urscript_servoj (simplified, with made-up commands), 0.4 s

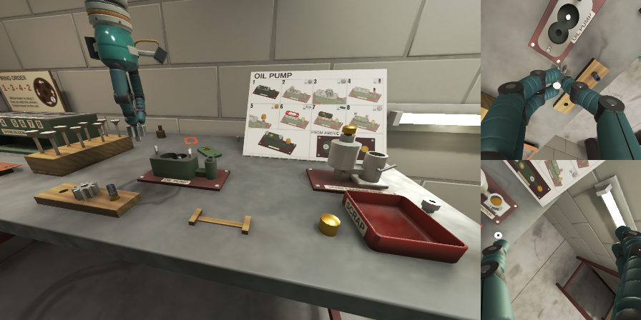R joints 61 97 -11 118 -99 96 -92, 475 -409 1134, 53 -20 -82, 51 -69 50, 126, tips 0 -75 146, 12 74 147, -12 74 147. L joints 91 58 -56 87 -92 102 -113, 545 217 972, 0 2 -100, -95 -32 0, 0, tips 0 9 145, 12 -8 147, -12 -9 147. Torso joints 446. Base. Camera 198 -1 1022, 92 -1 -39, -2 -100 0
right: servoj([1.0582, 1.6875, -0.1909, 2.0626, -1.7245, 1.6820, -1.6043])
right: rq_move(0)
right: set_thumb([0.000, -0.075, 0.146])
right: set_index([0.012, 0.074, 0.147])
right: set_middle([-0.012, 0.074, 0.147])
left: servoj([1.5957, 1.0111, -0.9768, 1.5248, -1.6116, 1.7763, -1.9667])
left: rq_move(255)
left: set_thumb([0.000, 0.009, 0.145])
left: set_index([0.012, -0.008, 0.147])
left: set_middle([-0.012, -0.009, 0.147])
set_torso([0.446])
set_base([0.000, 0.000, 0.0000])

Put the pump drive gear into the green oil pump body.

right: servoj([1.0577, 1.6885, -0.1889, 2.0632, -1.7222, 1.6814, -1.6041])
left: servoj([1.6309, 0.8652, -1.0427, 1.3894, -1.6605, 1.7247, -1.9894])
left: set_thumb([0.000, 0.004, 0.143])
left: set_index([0.012, -0.006, 0.146])
left: set_middle([-0.012, -0.005, 0.146])
